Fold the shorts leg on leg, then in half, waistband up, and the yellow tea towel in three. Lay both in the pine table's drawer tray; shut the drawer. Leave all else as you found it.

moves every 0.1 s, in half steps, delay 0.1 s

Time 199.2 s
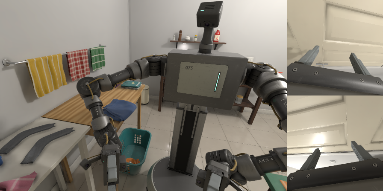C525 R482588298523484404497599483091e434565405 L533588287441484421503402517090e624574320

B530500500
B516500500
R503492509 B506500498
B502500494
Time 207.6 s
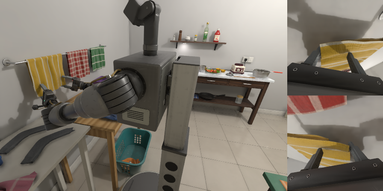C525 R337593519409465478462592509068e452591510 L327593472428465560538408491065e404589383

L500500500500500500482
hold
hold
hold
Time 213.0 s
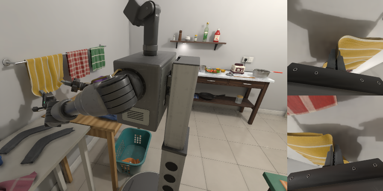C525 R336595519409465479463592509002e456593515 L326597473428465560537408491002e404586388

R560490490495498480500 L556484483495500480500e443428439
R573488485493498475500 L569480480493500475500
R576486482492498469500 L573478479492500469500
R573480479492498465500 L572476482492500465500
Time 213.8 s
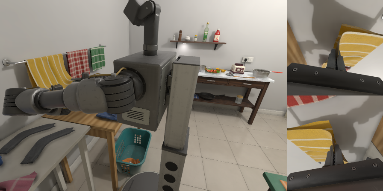C525 R361590514402502480502600499002e484575552 L350589467421502562498400500002e388562366

R542476488491498467500 L545476489490502465500
R538476489492500469500 L541478490491502467500
R535480490494500470500 L538482493492502471500
R531480492495500474500 L533484493493500475500
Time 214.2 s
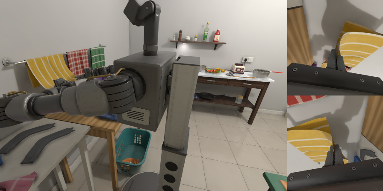C525 R370585511405522479524597494002e490563558 L359585465425523562475403506002e387563355

R528484495494500477500 L530484494492500477500
R525486493494500477500 L525486492493500479500e533580548
R521488495495498480500 L519488494494500483500e529556560
R519488494497498484500 L515490495495498487500e524534564
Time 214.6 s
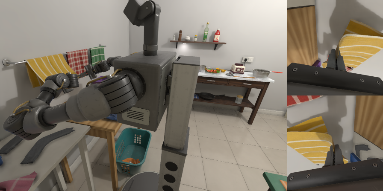C525 R375582510410537478539591490002e492555560 L365581463430537561460409509002e392579359

R516492497496500489500 L521488506498502488500e511502557
R516490497496500489500 L539476527501508491500e471408533
R516492497498500488500 L534482520499508490500e443314500
R519488494497500484500 L508500480492496484500e447272480
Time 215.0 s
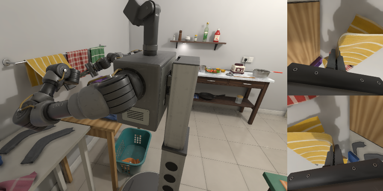C525 R379580509413544477547587489002e492550561 L371578466434541563455411510002e393577368

R530484490494500477500 L505502460486492473500e474314492
R542476486492500469500 L524486466488494464500e499360504
R550474487491500463500 L544476481489498462500e506398511
R553476488491500461500 L550474487489500462500e510412509
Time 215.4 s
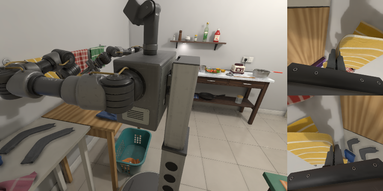C525 R385577508421557475561578485002e491542561 L374577461441556558439422514002e386541367

R549470489491500463500 L551470489489500462500e511416502
R549476488491500463500 L549476488490500463500e513424495
R538478489493500468500 L538480489492500471500e511444494
R528484490494500477500 L529484492495500479500e509460495
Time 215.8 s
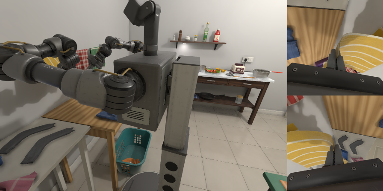C525 R396571506438573471578559481002e489531559 L384571458457573553422441518002e389524367

R513492495 L516492497498500488500
hold
R500500500
hold
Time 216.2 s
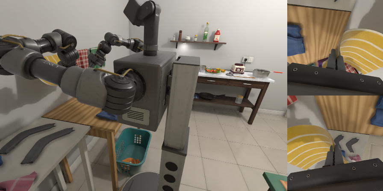C525 R398570505443577470582553480002e488528558 L387570458462577552418447519002e390519366

L500500500499500498500
R500498500 L500498500
R500490500e499488498 L500490500e500492500
R500480500e497476499 L500480500e499480498
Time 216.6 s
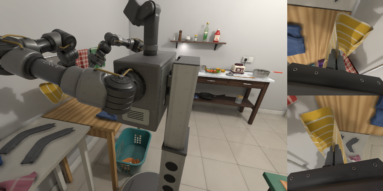C525 R398570505443577470582553480002e488528558 L387570458463577552417447519002e390519367

R501466497e497464499 L502466499e499466498
R501456497e497458499 L502456499e500458500
R502446499e497452499 L502448499e502452499
R500444500e497450499 L500446500e502450499
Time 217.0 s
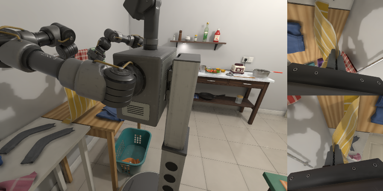C525 R398562505443577470582553480002e488521558 L387562458463577552417447519002e390513367

R500450500e497452499 L500450500e499452498
R500452500e497452499 L500452500e499452498
R500454500e500452500 L499454498e499454498
R500454500e500452500 L499454498e499454498
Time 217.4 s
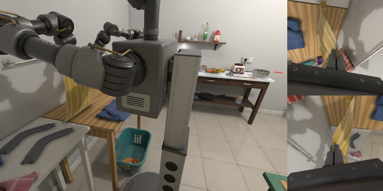C525 R398552505443577470582553480002e488512558 L387552458463577552417447519002e390503367

R500454500e500452500 L502452499e499454498
R502454499e499454498 L502452499e500454500
R502456499e499456498 L500458500e500456500
R500456500e497456499 L500458500e500456500
